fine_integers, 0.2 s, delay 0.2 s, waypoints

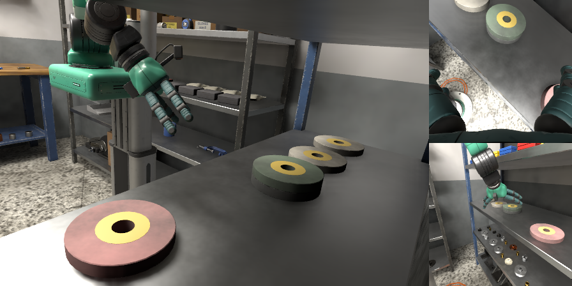R 141 541 115, -38 54 -75, 69 70 16, 126, tips 18 -101 127, 18 101 129, -18 101 129, -18 -101 129. Camera 546 947 272, -74 -59 -32, -64 76 8
14119,54109,11530,-8785,-23351,-5373,12610,1843,-10117,12732,1842,10149,12910,-1842,10149,12910,-1842,-10148,12910

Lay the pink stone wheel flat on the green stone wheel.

25561,57804,9530,-13005,-19932,-7646,12610,1842,-10192,12698,1842,10211,12881,-1842,10211,12881,-1842,-10211,12881
